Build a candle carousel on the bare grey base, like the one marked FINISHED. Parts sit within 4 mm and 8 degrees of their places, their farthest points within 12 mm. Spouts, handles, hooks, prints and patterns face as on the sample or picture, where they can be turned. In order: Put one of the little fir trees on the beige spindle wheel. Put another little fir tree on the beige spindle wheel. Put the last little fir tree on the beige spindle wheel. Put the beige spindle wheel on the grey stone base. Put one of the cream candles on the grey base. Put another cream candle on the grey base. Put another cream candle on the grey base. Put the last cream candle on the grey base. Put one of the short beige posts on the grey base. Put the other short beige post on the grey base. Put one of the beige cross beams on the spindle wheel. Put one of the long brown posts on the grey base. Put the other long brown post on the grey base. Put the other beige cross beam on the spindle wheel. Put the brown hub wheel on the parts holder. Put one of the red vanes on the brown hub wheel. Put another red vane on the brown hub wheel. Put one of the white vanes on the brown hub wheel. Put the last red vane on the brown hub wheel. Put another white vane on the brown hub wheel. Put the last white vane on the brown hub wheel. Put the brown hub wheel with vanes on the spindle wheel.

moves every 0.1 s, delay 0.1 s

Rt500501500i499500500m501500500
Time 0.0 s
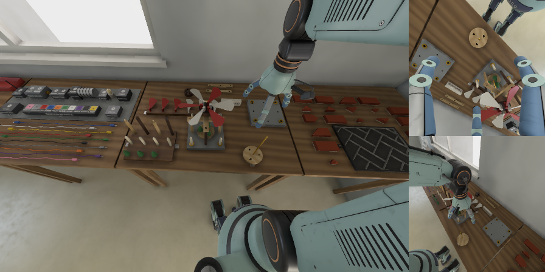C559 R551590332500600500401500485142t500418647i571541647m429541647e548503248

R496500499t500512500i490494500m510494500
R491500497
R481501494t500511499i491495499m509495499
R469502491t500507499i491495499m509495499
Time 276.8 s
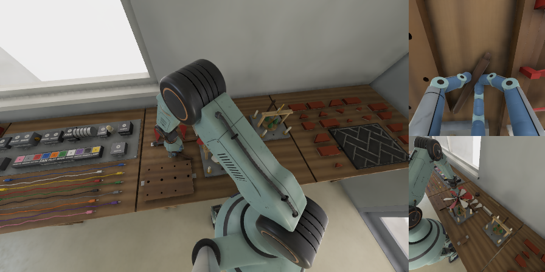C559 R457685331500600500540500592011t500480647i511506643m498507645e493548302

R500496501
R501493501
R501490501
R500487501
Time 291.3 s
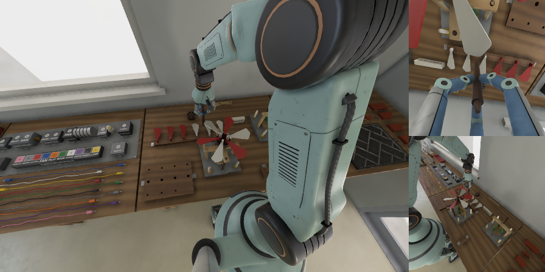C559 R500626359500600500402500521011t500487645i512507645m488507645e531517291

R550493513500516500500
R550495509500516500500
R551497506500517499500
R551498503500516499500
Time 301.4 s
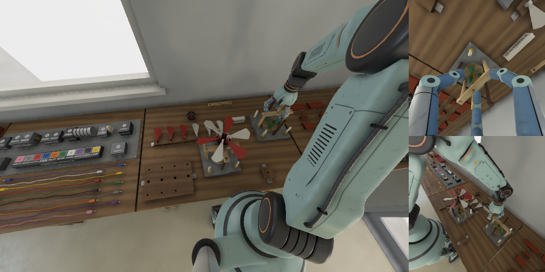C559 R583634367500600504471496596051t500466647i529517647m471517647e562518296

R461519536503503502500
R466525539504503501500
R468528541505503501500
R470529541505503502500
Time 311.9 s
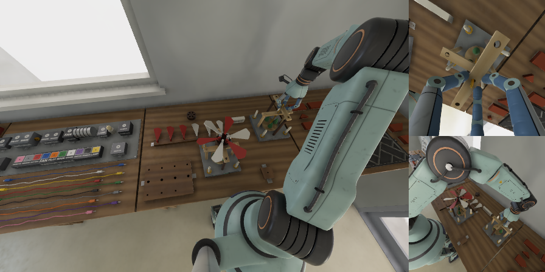C559 R607640378496600499599504515025t500475647i514511645m484511645e576534310

R500508500
R500506500
R500505500
hold
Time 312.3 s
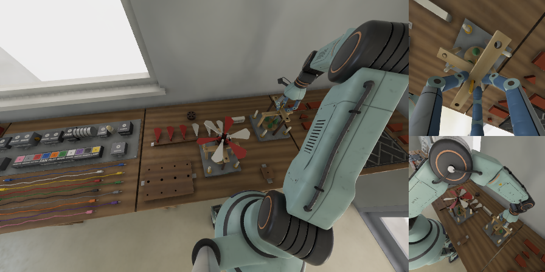C559 R607642378496600499599504515024t500475647i513510645m485511645e577535311

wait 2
R500502501
R499502502
R498502501
R498502499
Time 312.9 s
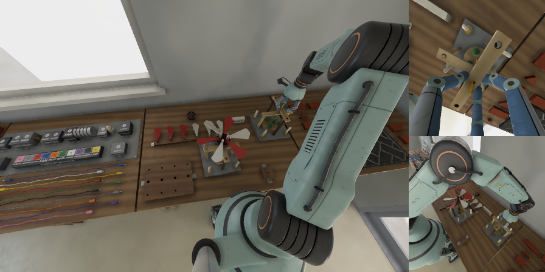C559 R607643379496600499599504515024t500475647i513510645m485511645e577535311

R499502498
R500501497
R502501498
R503501499
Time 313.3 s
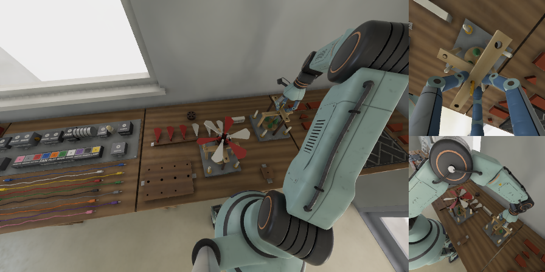C559 R607643378496600499599504515024t500475647i513510645m485510645e577535310

hold
R502501501
R501501502
R500501503
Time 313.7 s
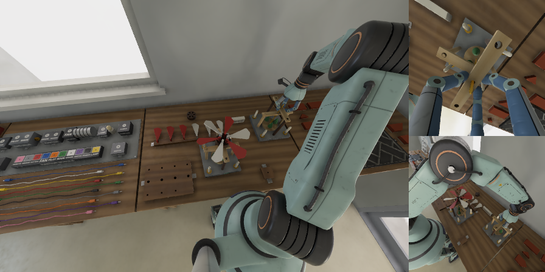C559 R608643378496600499599505515024t500475647i513510645m485510645e577535311

R499501502i501495499
R498502501
R498502499
R499502498
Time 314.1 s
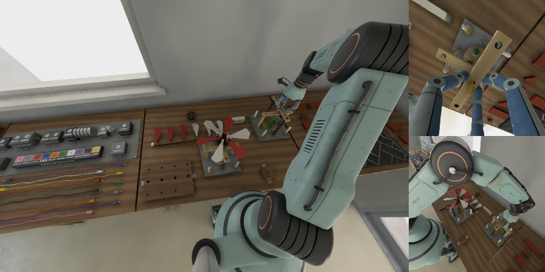C559 R607643379496600499599504515024t500475647i513510645m485510645e577535311

hold
hold
hold
R500501502
R499501503
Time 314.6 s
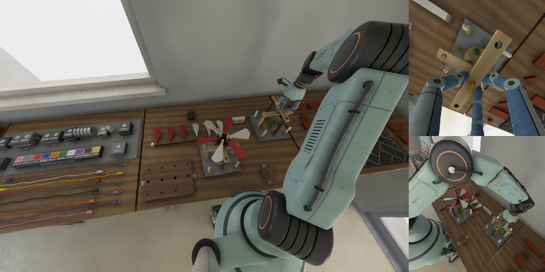C559 R607643378496600499599504515024t500475647i513510645m485510645e577535311

R498501501
R497501498
R498501496i499497499m501497499
R500501495
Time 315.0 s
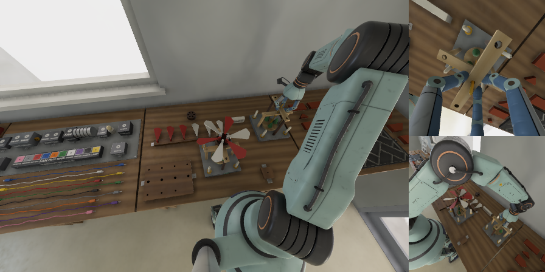C559 R606643378496600499599504515024t500475647i513510645m485511645e576535311

R503501496
R504501498
R505501501
R504501503
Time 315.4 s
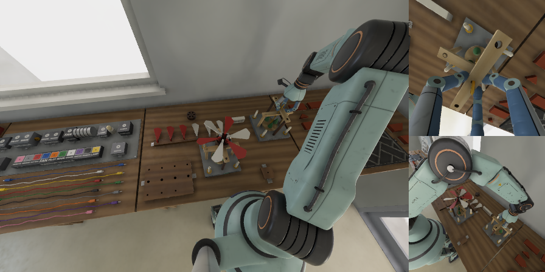C559 R607643377496600499599505515024t500475647i513511644m485511644e577535310

R502501504
R500501504
R498501504
R497501502
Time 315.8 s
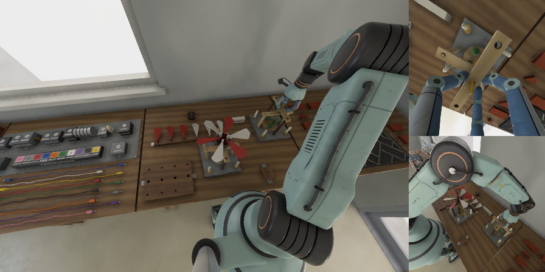C559 R608643379496600499599505515024t500474647i513510644m485510644e577536311

R498501499
R500502497
R500502497
hold
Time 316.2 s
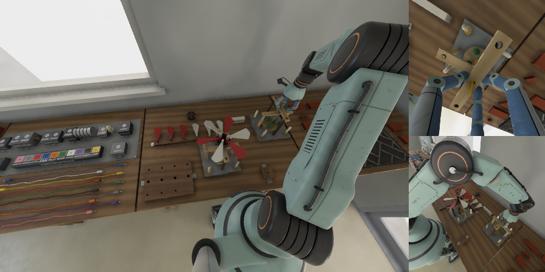C559 R607643378496600499599504515024t500475647i513511644m485510644e577535311

hold
hold
R500499500498500500500
R500496500497500501500
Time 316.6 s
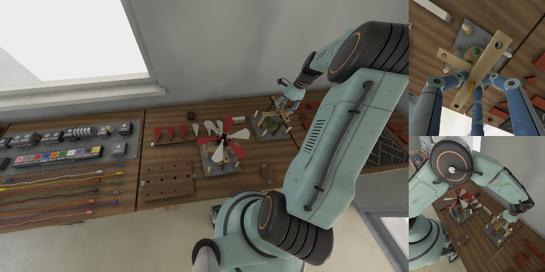C559 R607643378496600499599504515024t500475647i513511644m485511644e577535311

R500495500496500502500
R500496499496500502500
R500498500
R500499500499500501500
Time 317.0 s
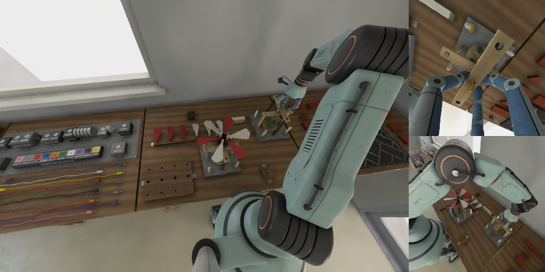C559 R607641378493600493599508514024t500475647i512511644m485511645e578537312

R500499500
hold
hold
R500501499
R500502498
